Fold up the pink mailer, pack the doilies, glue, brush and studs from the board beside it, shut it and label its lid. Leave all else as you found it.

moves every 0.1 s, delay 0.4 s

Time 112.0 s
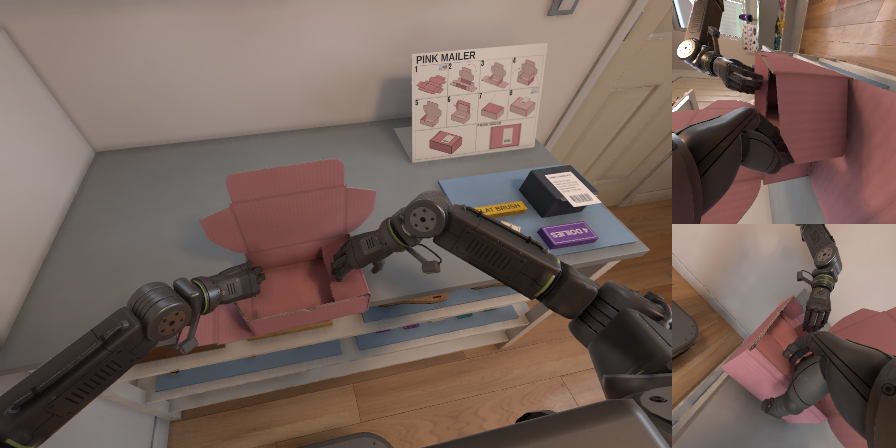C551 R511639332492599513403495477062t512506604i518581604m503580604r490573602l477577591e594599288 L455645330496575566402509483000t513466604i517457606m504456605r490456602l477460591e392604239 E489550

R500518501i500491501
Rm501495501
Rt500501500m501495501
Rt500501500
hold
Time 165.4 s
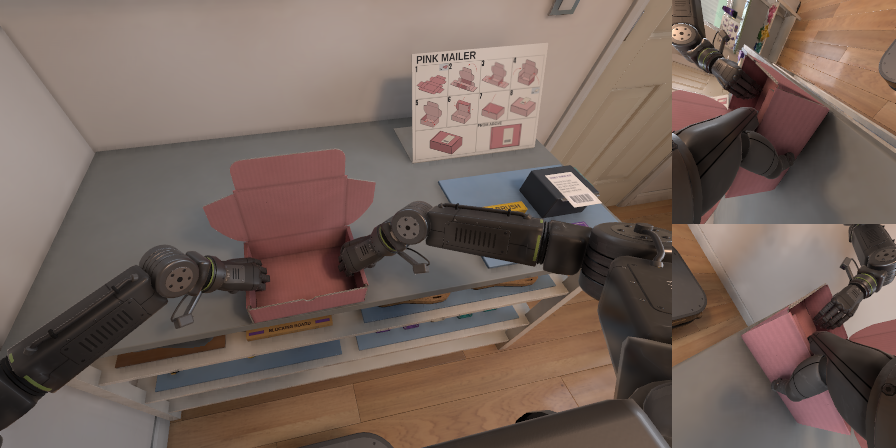C551 R511652341492596528407502465003t512530604i517547605m504546604r489543602l478544591e593584301 L454650329491594533401495485005t513466602i518449604m504448603r490448602l477446591e393599253 E489550

R499488500501507502500t502525489i501487494r501495497 L503485503500501498500t503482492i500508497
R496484505502508502500t501524490i502488495m500497499 L499483509t503483493
R491483511502507502500t501523490r500496498 L494485515i499507498m500501500
R486487519501505501500i499489495 L489490522500502499500t502484493
R483491524501504501500t501523491i499490496 L486493526t502485493
R486495519t501523491m500498499 L490496521m500501499
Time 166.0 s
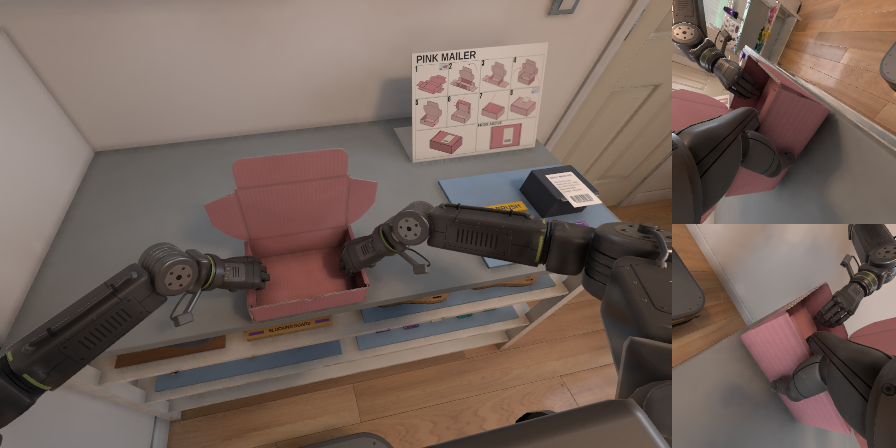C551 R511651341492595529405502468004t512529605i517546605m504545604r490543602l478544591e594583300 L454648329491594533401496485005t513466603i518449604m503448603r490448602l477447591e393599253 E489550

Rt501522491 L495497512
R496497503 Lt502486494i500507497
hold
hold
hold
